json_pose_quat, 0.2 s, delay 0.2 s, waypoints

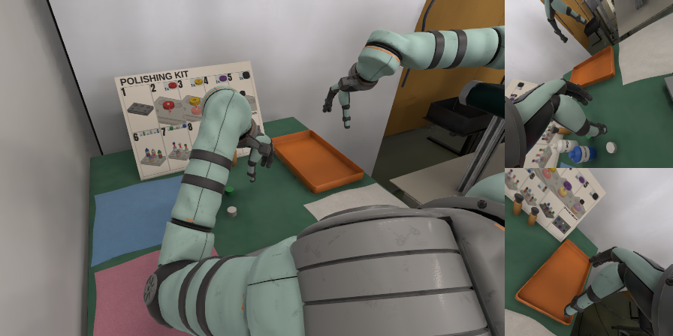R 576 -61 210, 0 0 -100, 100 0 0, 81, tips 13 -10 103, 18 89 104, 3 90 105. L 489 173 151, -1 -1 -100, -67 75 0, 50, tips 13 -8 105, 18 -70 105, 3 -70 105. Base. Camera -11 349 532, 78 -25 -58, -30 -95 0
{"right": {"position": [0.576, -0.061, 0.210], "rotation": [0.000, -0.707, -0.707, 0.001], "gripper": 0.081, "thumb": [0.013, -0.010, 0.103], "index": [0.018, 0.089, 0.104], "middle": [0.003, 0.090, 0.105]}, "left": {"position": [0.489, 0.173, 0.151], "rotation": [0.005, 0.357, -0.934, 0.002], "gripper": 0.050, "thumb": [0.013, -0.008, 0.105], "index": [0.018, -0.070, 0.105], "middle": [0.003, -0.070, 0.105]}, "base": [0.000, 0.000, 0.000]}

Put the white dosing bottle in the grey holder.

{"right": {"position": [0.576, -0.062, 0.210]}, "left": {"position": [0.574, 0.218, 0.147], "rotation": [0.000, 0.548, -0.836, 0.000], "thumb": [0.013, -0.009, 0.105]}}
